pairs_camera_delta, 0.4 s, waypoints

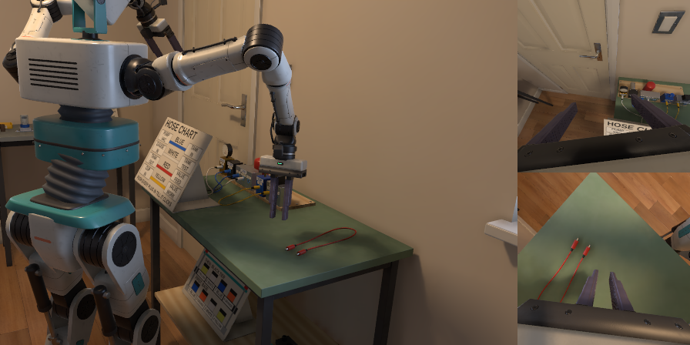R 58 122 1339, -8 99 15, -92 -13 38, 27. L -331 -433 1772, 36 66 66, 74 22 -63, 128. Base. Camera 551, 5 -96 -27

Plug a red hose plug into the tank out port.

R: position x=+29 y=+28 z=-74 rotation rx=-0.3 ry=+20.7 rz=+6.7 | L: position x=+0 y=+0 z=+0
